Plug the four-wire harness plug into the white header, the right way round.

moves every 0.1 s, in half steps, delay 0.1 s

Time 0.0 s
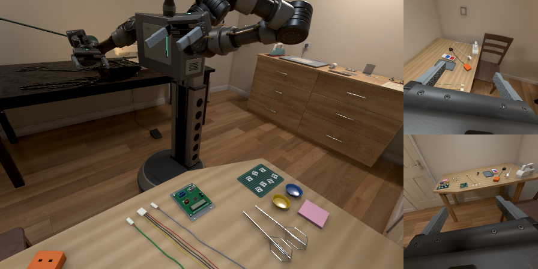C531 R385563481558526423421493439110e324577583 L479519383444541427425513565110e577502440

hold
R500506500 L500504500
R500518500e500518500 L500518500e500518500
R500536500e500536500 L500536500e500536500
R500548500e501548502 L500548500e500548500
R500552500e502550503 L500552500e501552497
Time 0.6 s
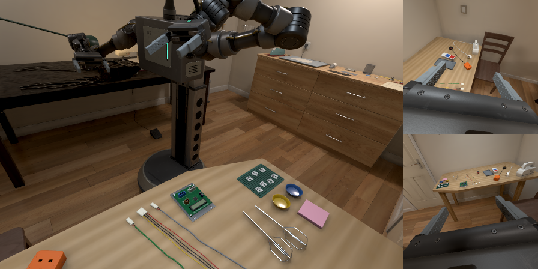C531 R385569481558526423421493439110e324581584 L479524383444541427425513565110e577506440

R500550500e502548503 L500550500e501550497
R500544500e501544502 L500544500e499544498
R498538501e500540500 L500538500e500538500
R498530501e496534498 L498530501e499532503
R500518500e494522494 L499518503e499518505
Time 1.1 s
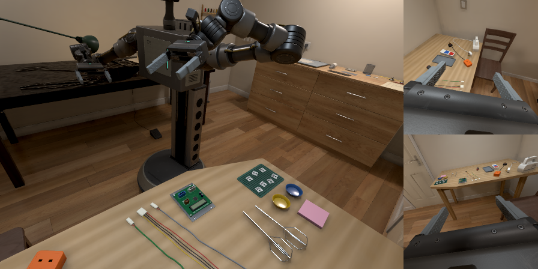C531 R385581481558526423421493439110e325594584 L479536383444540427425513565110e577518440

L501504502
hold
hold
hold
L509526492503500501460
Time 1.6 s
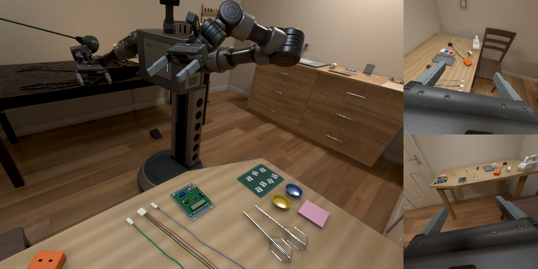C531 R385582481558526423421493439110e324596583 L479537383444540427425513565110e577520440

L522552485504498502460
L529580474512494505460
L528598468518492508460e469678442
L520608463529490511467e466658457
L515616457539484517500e478608485
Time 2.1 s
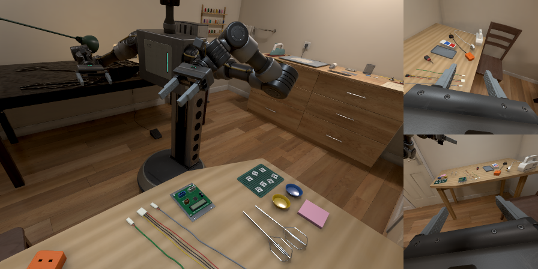C531 R385582481558526423421493439110e324596583 L484554378445545430422503563057e575547432

L509608456548480519500
L500598459551480521500
L493586460553480520500e492486491
L489580460553478520500e473500476
L485570462555478519500e451532463
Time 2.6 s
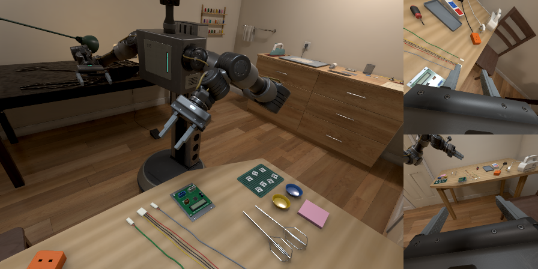C531 R385582481558526423421493439110e324596583 L484581366446564445416465542045e572561429

L478566466557478518500
L478564469558478517500
L477560472559478515500e432516458
L474556475560478512500e438488459
L474552475561478509500e438466459
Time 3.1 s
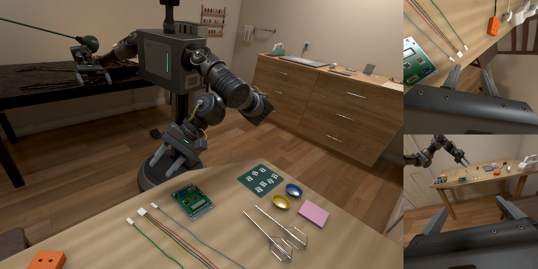C531 R385582481558526423421493439110e324596583 L479598358443577473420440499045e556569418

L478548478560478508500e436456460
L480546481558478504500e427452461
L484538484548480500500e423452461
L489526488536484498500e434458473
L493518492526488497500e442464480
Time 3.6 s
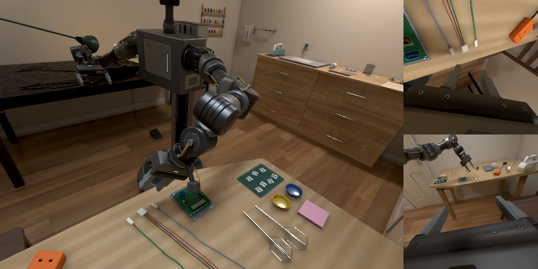C531 R385582481558526423421493439110e324596583 L473609353441581500426447458045e537559408

L494518494521492497500e440466484
L494518494520492498500e433472483
L494520497521492497500e410476484
L493520495520490495500e401480487
L494514490518490495500e414488494
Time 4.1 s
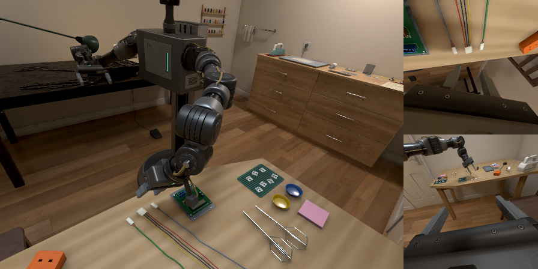C531 R385582481558526423421493439110e324596583 L471614352442580514430460440045e519550403

L495510491518490495500e442496499
L497514495519492494500
L498518497519492494500
L496520498519490494500
L495522496523486492500
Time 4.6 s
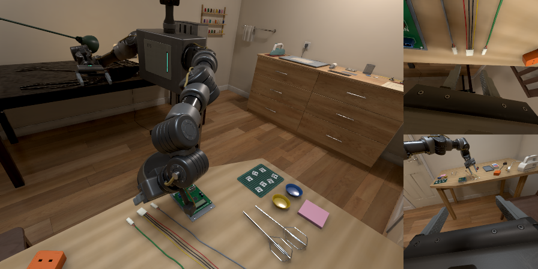C531 R385582481558526423421493439110e324596583 L470618350445580523434475429045e504550403

L494528494530482488500
L495530496531482485500
L499524498522486485500
L500514500511490491500
hold
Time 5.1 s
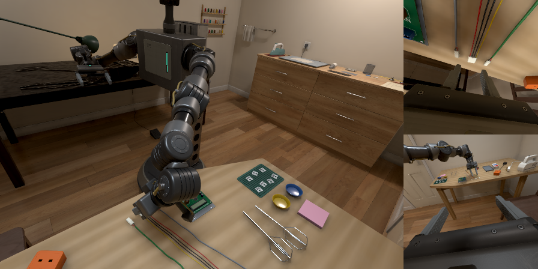C531 R385582481558526423421493439110e324596583 L469624349451580534443499418045e497561404

L500500500
hold
hold
L498510501500500500487e505494497
L497518502e509500500
L497524502e507508501
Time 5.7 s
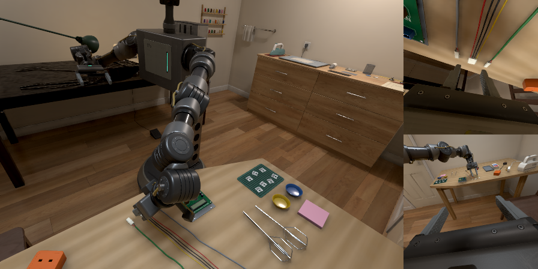C531 R385582481558526423421493439110e324596583 L469625349450580534444500417045e498562404

L498526501e505514501
L500524500e505514501
L500520500e505512501
L500514500e507508501
L500510500e503506501
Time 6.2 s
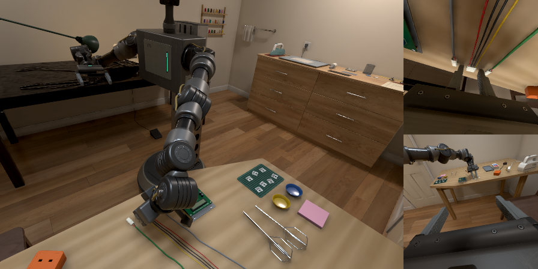C531 R385582481558526423421493439110e324596583 L468631349450580534444500417032e499565404

Le504502500
hold
hold
L502504499500500500494
L501502497500500500468
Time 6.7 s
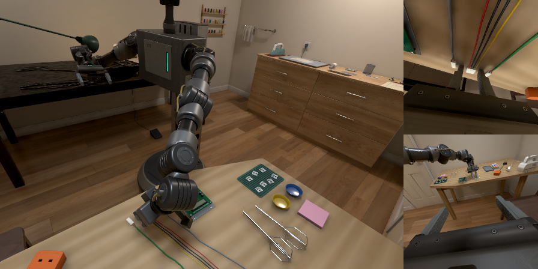C531 R385582481558526423421493439110e324596583 L468632349450580534444500417032e500565404

hold
hold
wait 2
L500502500
hold
hold
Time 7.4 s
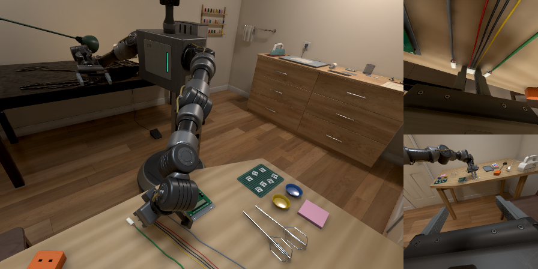C531 R385582481558526423421493439110e324596583 L468632349450580534444500417019e500566404

L504480502494510506500
L510458506486520515500
L519448512474536531500
L527456519464550541500
L531464519459558549500
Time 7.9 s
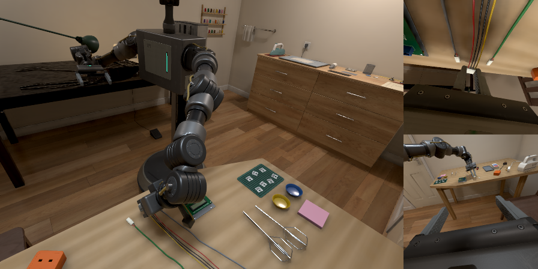C531 R385582481558526423421493439110e324596583 L471624351444576534431480431019e508555403

L531472519457558550500
L530478520455558551500
L530480520453558550500
L532484521453556550500
L531486522453554550500
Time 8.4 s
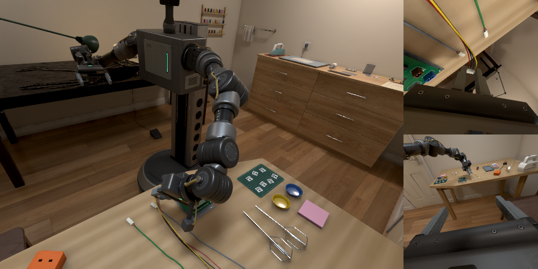C531 R385582481558526423421493439110e324596583 L479618356432563538430430490019e527551405

L533490522450554549500
L533490522449554548500
L533490522448556546500
L531492522447556544500
L532496523446556542500
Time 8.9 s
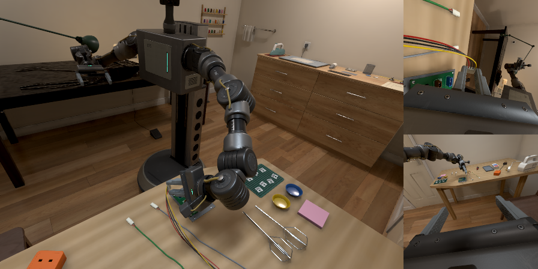C531 R385582481558526423421493439110e324596583 L488615361429552547476419553019e534558407

L532498523446556542500
L533498522448556541500
L534500524447558540500
L533502525446558538500
L533504525445558536500
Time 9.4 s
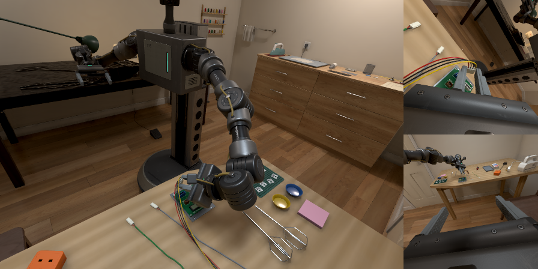C531 R385582481558526423421493439110e324596583 L496615367437553557538457582019e535565408

L531506522453552531500
L527508519462546526500
L517510513473532518500e505498501
L512508509484518509500
L507504505493508504500
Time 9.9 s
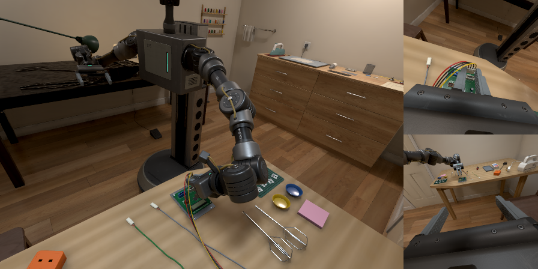C531 R385582481558526423421493439110e324596583 L503617372447560560574498568019e537566409

hold
hold
L498500501500500500500
hold
hold
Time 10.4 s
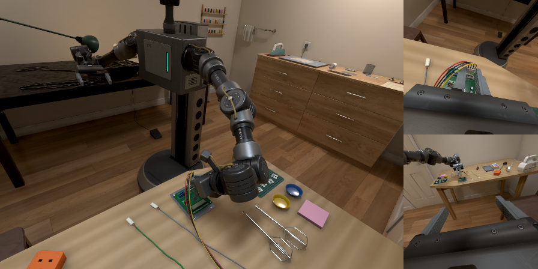C531 R385582481558526423421493439110e324596583 L504617372447560560575500566019e538566409

hold
hold
hold
hold
hold
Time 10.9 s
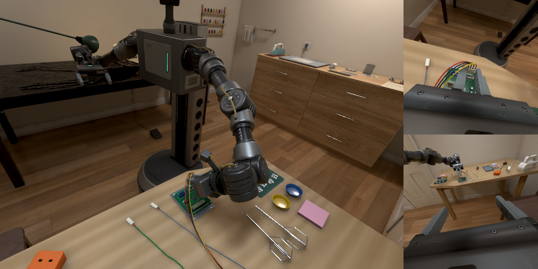C531 R385582481558526423421493439110e324596583 L504617372447560560575500566019e538566409

hold
hold
hold
hold
hold
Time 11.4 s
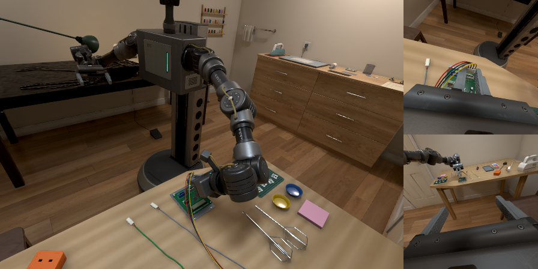C531 R385582481558526423421493439110e324596583 L504617372447560560575500566019e538566409

hold
hold
hold
hold
hold
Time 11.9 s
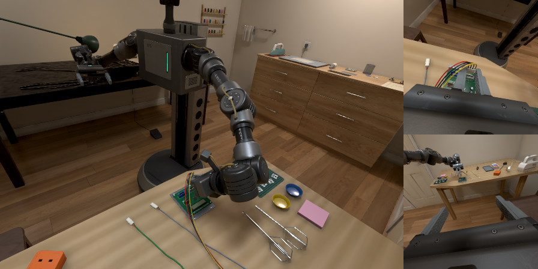C531 R385582481558526423421493439110e324596583 L504617372447560560575500566019e538566409

hold
hold
hold
hold
hold
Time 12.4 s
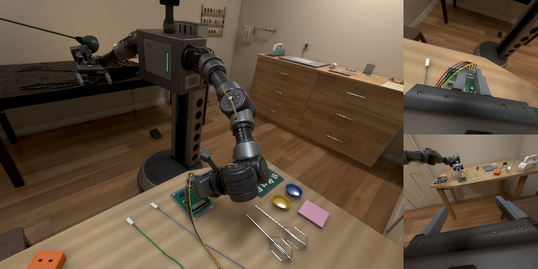C531 R385582481558526423421493439110e324596583 L504617372447560560575500566019e538566409

hold
hold
hold
hold
hold
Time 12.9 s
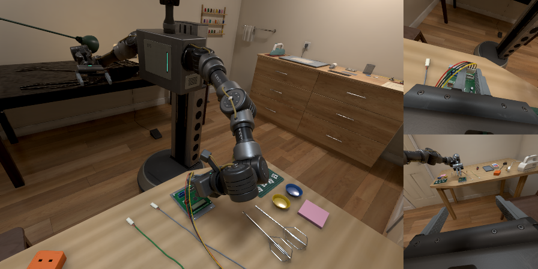C531 R385582481558526423421493439110e324596583 L504617372447560560575500566019e538566409

hold
hold
hold
hold
hold
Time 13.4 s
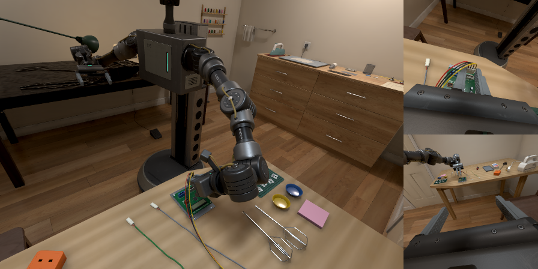C531 R385582481558526423421493439110e324596583 L504617372447560560575500566019e538566409

hold
hold
hold
hold
hold
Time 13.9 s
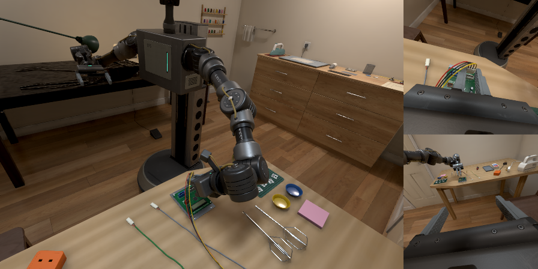C531 R385582481558526423421493439110e324596583 L504617372447560560575500566019e538566409

hold
hold
hold
hold
hold
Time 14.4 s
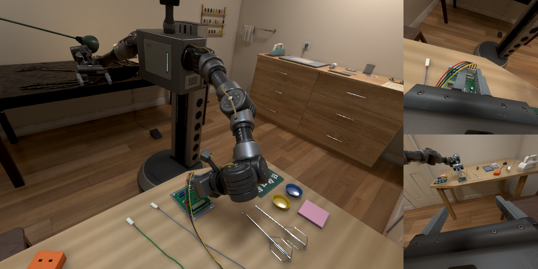C531 R385582481558526423421493439110e324596583 L504617372447560560575500566019e538566409

L505512501
L508522502
L507526501
L504522500
L501516502
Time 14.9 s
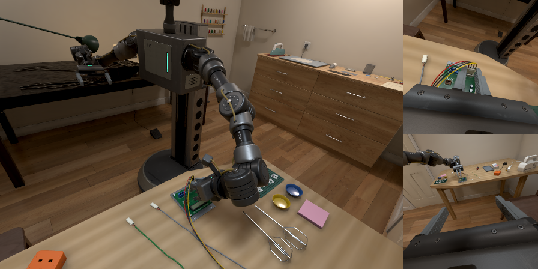C531 R385582481558526423421493439110e324596583 L505621372447560560575500566019e537568409

L499510503
L499508503
L499510503
L499512503499498498500
L499516503
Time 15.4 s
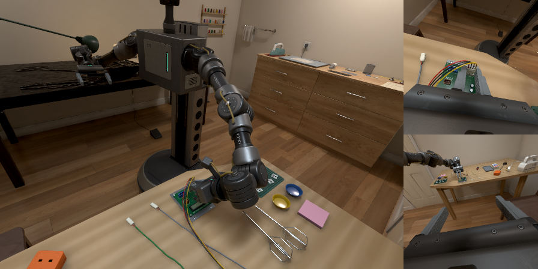C531 R385582481558526423421493439110e324596583 L505623373447560560575501566019e537570410

L500516500
hold
L502512499
hold
hold
L501512497
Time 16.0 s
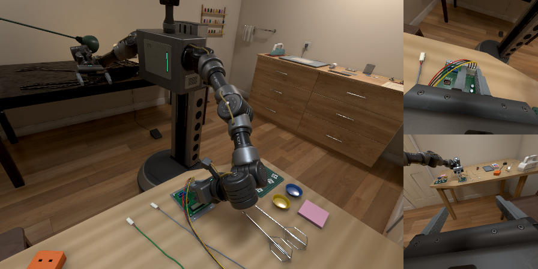C531 R385582482558526423421493439110e324596583 L504624373447560559575501566019e537571410

L502514496
L502516496498500497500
L502518496
L502520496
L502522496
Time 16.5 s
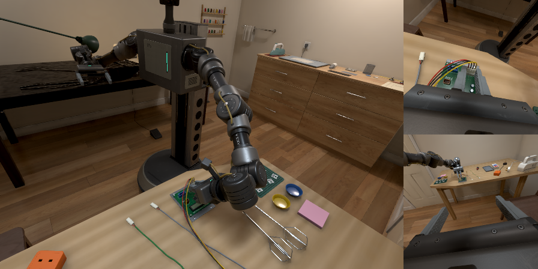C531 R385582482558526423421493439110e324596583 L505625373447560560575501566020e536571410

L502524496
L502526496
L502524496497500495500
hold
L502518496
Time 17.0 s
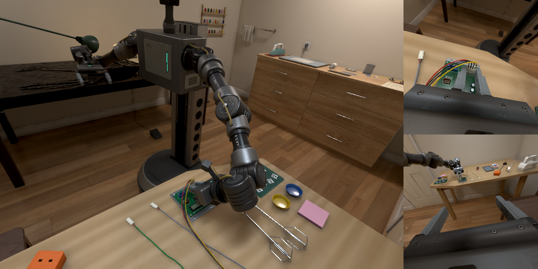C531 R385582482558526423421493439110e324596583 L505626373447560559575501566020e535573410

hold
hold
L501514497
L501508497499500498500
L500504500
L500498500502500499500
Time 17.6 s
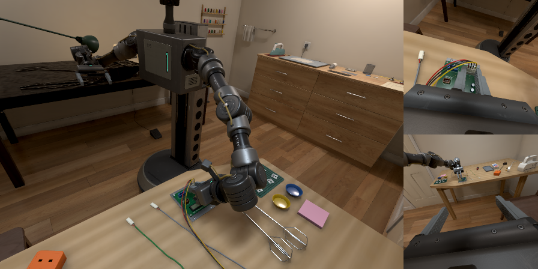C531 R385582481558526423421493439110e324596583 L505626373447560560575501566020e536572410

hold
hold
hold
L500496500
L500494500
hold
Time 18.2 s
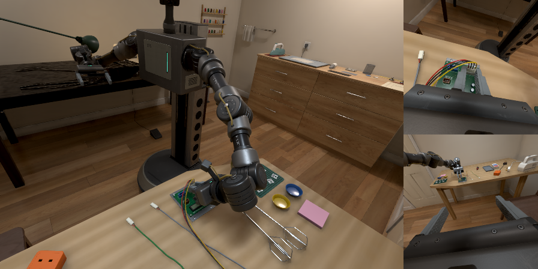C531 R385582481558526423421493439110e324596583 L505626373447560560575500566020e536572410

hold
L500496500
L500500500500500500514
hold
hold
hold
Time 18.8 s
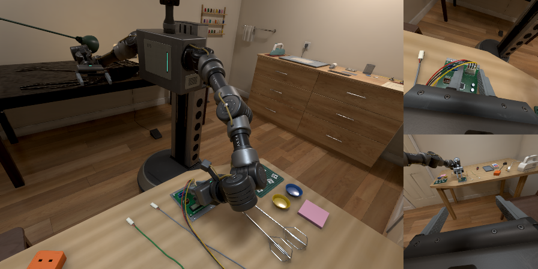C531 R385582481558526423421493439110e324596583 L505626373447560560575500566034e536572410

L502500499
L508490491
L519478480500498500500e495490499
L536460470500490500500e505478497
L553446468500482500516e522470502
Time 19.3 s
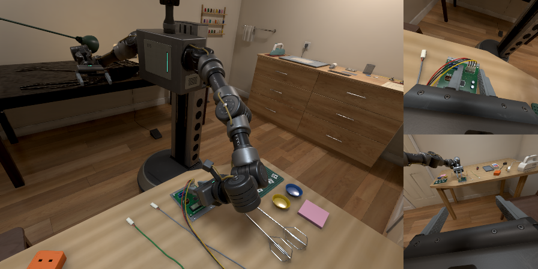C531 R385582481558526423421493439110e324596583 L506624371447560560575500567034e535571409

L563442489499476498500
L561448518499472498500
L551460533498474501500
L534474531499480503500
L515488519501488502500
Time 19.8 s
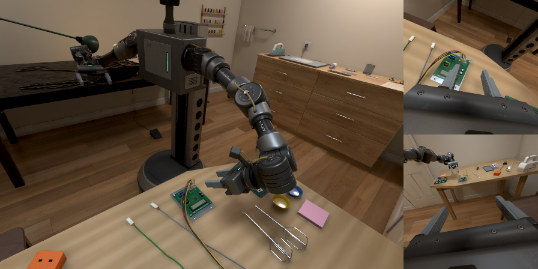C531 R385582481558526423421493439110e324596583 L521611370436561547559500580050e552560415

hold
L499500503
hold
hold
hold
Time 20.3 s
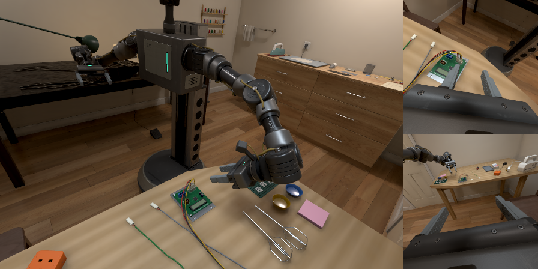C531 R385582481558526423421493439110e324596583 L523609372433560544555500583050e557559417

hold
hold
hold
hold
hold
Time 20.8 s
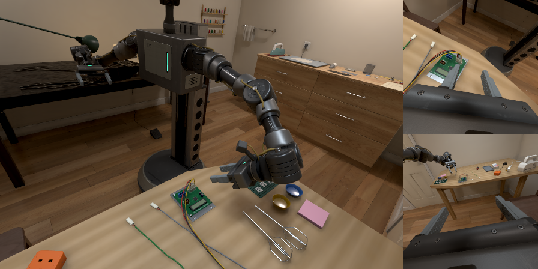C531 R385582481558526423421493439110e324596583 L523609373433560544555500583050e557559417

hold
hold
hold
hold
hold
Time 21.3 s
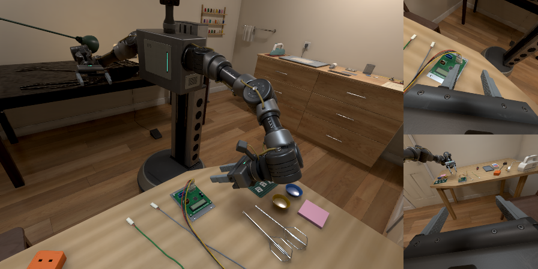C531 R385582481558526423421493439110e324596583 L523609373433560544555500583050e557559417

done
